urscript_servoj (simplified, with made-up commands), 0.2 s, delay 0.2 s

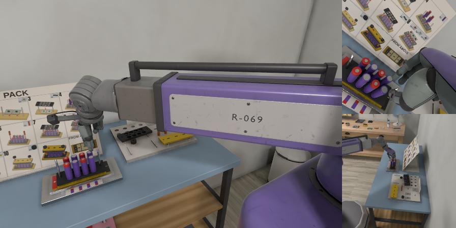R joints -39 87 70 -27 -60 48, 588 360 958, 0 -1 -100, 100 -2 0, 17, tips 15 31 122, 23 63 122, 6 64 123, -8 29 65, -17 31 57. Torso joints 691. Base. Camera -9 409 1317, 79 -45 -42, -50 -87 0
servoj([-0.6847, 1.5132, 0.070, -0.4762, -1.0450, 0.8437])
rq_move(208)
set_thumb([0.015, 0.031, 0.122])
set_index([0.023, 0.063, 0.122])
set_middle([0.006, 0.064, 0.123])
set_ring([-0.008, 0.029, 0.065])
set_little([-0.017, 0.031, 0.057])
set_torso([0.691])
set_base([0.000, 0.000, 0.0000])

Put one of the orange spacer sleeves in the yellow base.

servoj([-0.5415, 1.5304, 0.052, -0.3777, -0.9878, 0.6405])
rq_move(203)
set_index([0.023, 0.064, 0.123])
set_ring([-0.008, 0.029, 0.075])
set_little([-0.017, 0.031, 0.068])
